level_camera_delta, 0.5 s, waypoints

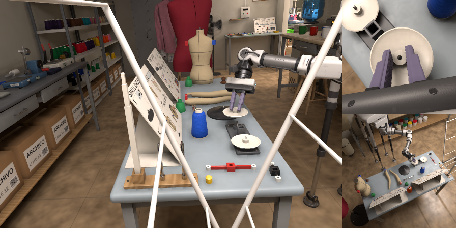R 230 371 911, -32 80 -51, -85 -1 53, 21. Base. Camera 467, -3 38 92, 100 8 0

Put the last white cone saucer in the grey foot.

R502512484499496499479
